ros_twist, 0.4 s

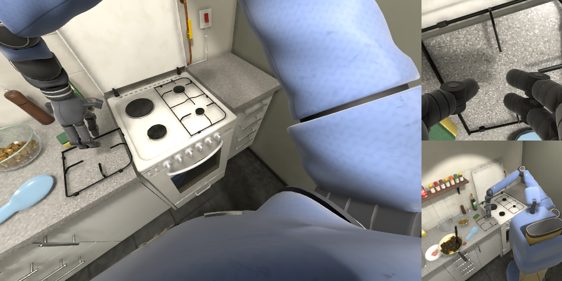R 541 318 93, -6 15 -99, -100 -1 6, 30, tips 0 -27 177, 15 26 178, -15 25 178. Base. Camera 126 -20 514, 55 -15 -82, -27 -96 0

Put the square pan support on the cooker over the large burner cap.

twist: {linear: {x: -0.096, y: 0.174, z: 0.004}, angular: {x: -0.03, y: -0.11, z: 0.63}}
gripper: {position: 0.030}
thumb: {thumb_x: 0.000, thumb_y: 0.000, thumb_z: 0.000}
index: {index_x: 0.000, index_y: 0.000, index_z: 0.000}
middle: {middle_x: 0.000, middle_y: 0.000, middle_z: 0.000}
cmd_vel: {linear: {x: 0.000, y: 0.000}, angular: {z: 0.000}}
